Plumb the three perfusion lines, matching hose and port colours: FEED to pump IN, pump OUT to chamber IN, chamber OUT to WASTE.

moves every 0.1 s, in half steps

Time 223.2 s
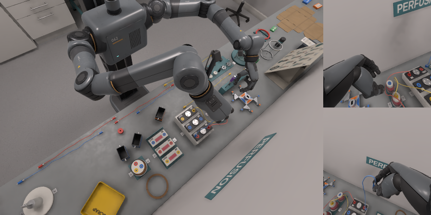C566 R561617301531591529564503424000t517543623i525562627m506534614r486543556e451617320 L621671359471593476438501579032t517477623i526429625m506429624r487460567e575638467

R492494508 L476510501502500500500
R483490511 L456520499
R477484517 L440526498
R473480522 L424534499502498498500
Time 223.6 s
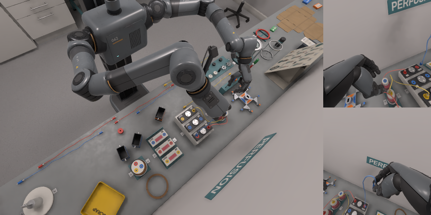C566 R558615303531591529564502423000t517543623i525562627m506534614r486543556e448617319 L612675358471593477438500579032t517477623i526429625m506429624r487460567e574637471

R470478526 L412540499
R468476526e472488492 L410542499502500498500
R468478526 L412542499502500498500
R468478524502502500500 L412542497502498498500
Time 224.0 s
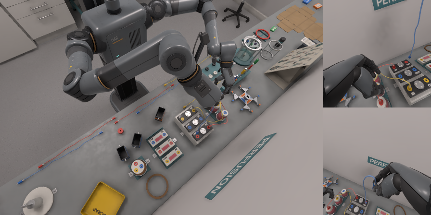C566 R551610309531591529564502423000t517543623i525562627m506534614r486543556e442615317 L593684358474594478437500578032t517477623i526429625m506429624r487460567e572637477

R468478524 L412542497502498498500
R470478526 L414540495502500498500
R470478526 L420538495502500498500
R468478526 L428534494e503524490
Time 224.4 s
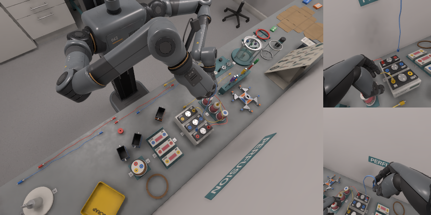C566 R545605315531590529564503423000t517543623i525562627m506534614r486543556e438614316 L574693358476595480436500577032t517477623i526429625m506429624r487460567e572642478

R468478524 L438530490502500500500e505522482
R475480523 L451524485e505526480
R481484517 L463520482
R487490511 L473518480
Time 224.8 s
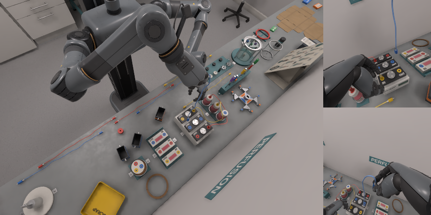C566 R539601320531590529564503423000t517543623i525562627m506534614r486543556e435612316 L563699355476595481436499577032t517477623i526429625m506429624r487460567e573647474

R492496506 L481516483
L487508487
L490504493
R500500502 L494502498
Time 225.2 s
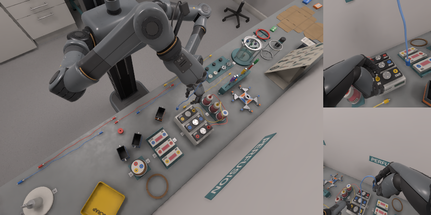C566 R538600320531590529564503423000t517543623i525562627m506534614r486543556e434612316 L560701352475595481436499577032t517477623i526429625m506429624r487460567e573651470

hold
hold
hold
hold
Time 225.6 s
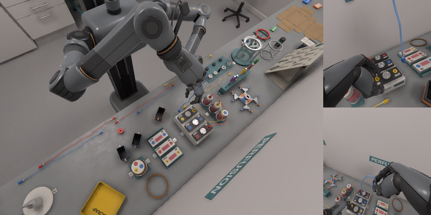C566 R538600321531590529564503423000t517543623i525562627m506534614r486543556e434612316 L559701352475595481436499577032t517477623i526429625m506429624r487460567e573651470

hold
hold
hold
hold
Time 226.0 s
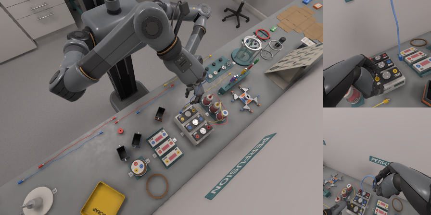C566 R538600321531590529564503423000t517543623i525562627m506534614r486543556e434612316 L559701352475595481436499577032t517477623i526429625m506429624r487460567e573651470

hold
hold
hold
hold
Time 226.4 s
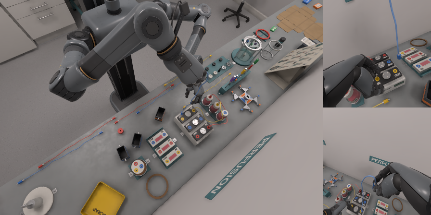C566 R538600320531590529564503423000t517543623i525562627m506534614r486543556e434612316 L559701352475595481436499577032t517477623i526429625m506429624r487460567e573651470

hold
hold
hold
hold
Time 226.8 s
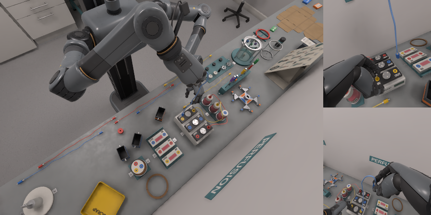C566 R538600321531590529564503423000t517543623i525562627m506534614r486543556e434612316 L559701352475595481436499577032t517477623i526429625m506429624r487460567e573651470

hold
hold
hold
hold
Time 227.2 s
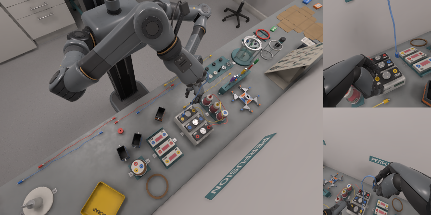C566 R538600321531590529564503423000t517543623i525562627m506534614r486543556e434612316 L559701352475595481436499577032t517477623i526429625m506429624r487460567e573651470

hold
hold
hold
hold
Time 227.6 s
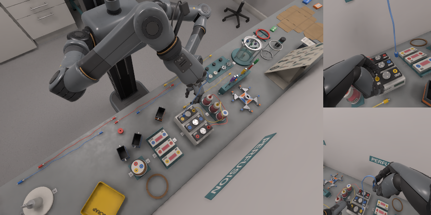C566 R538600320531590529564503423000t517543623i525562627m506534614r486543556e434612316 L559701352475595481436499577032t517477623i526429625m506429624r487460567e573651470

hold
hold
hold
hold
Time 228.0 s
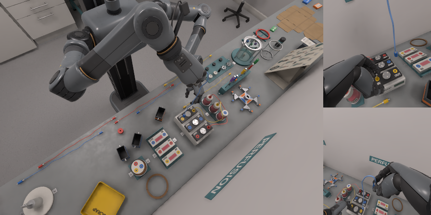C566 R538600320531590529564503423000t517543623i525562627m506534614r486543556e434612316 L559701352475595481436499577032t517477623i526429625m506429624r487460567e573651470

hold
hold
hold
hold
